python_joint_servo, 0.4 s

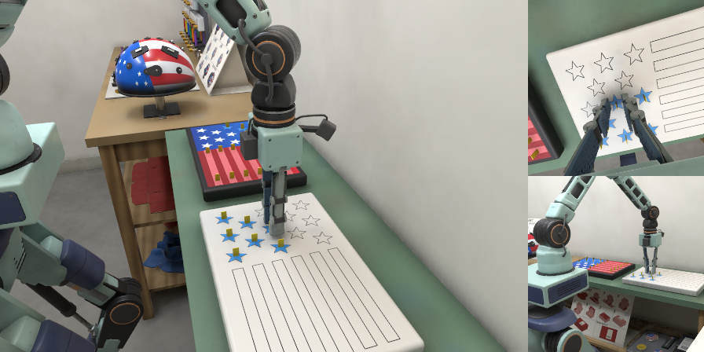R joints 11 35 -13 104 11 42 -31, 486 -177 55, 0 0 -100, 1 -100 0, 24. Torso joints 343. Base. Camera 331 -677 442, 23 84 -50, 96 -27 -1
arm.servo_j([0.195, 0.615, -0.226, 1.816, 0.197, 0.735, -0.534])
arm.gripper.move(0.024)
torso.move(0.343)
base.move(0.000, 0.000, 0.000)

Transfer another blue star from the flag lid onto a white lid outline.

arm.servo_j([0.119, 0.524, -0.240, 1.836, 0.168, 0.803, -0.452])
